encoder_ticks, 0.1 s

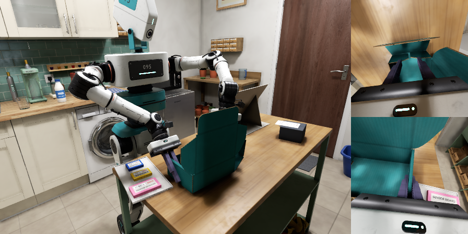R joints 89 27 -126 101 -152 59 108, 588 -140 30, 70 -2 -71, -1 -100 2, 10. L joints 98 14 -122 59 -58 62 126, 589 90 81, 2 -18 -98, 100 1 2, 54. Torso joints 398. Base. Camera 1119 -525 504, -77 55 -32, 59 80 -4
3066,2352,616,3196,316,2714,3281,10,3161,2209,663,2724,1383,2752,3479,54,398,0,0,2048

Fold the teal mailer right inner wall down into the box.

3062,2361,617,3197,301,2700,3287,8,3158,2211,664,2725,1387,2762,3472,30,398,0,0,2048
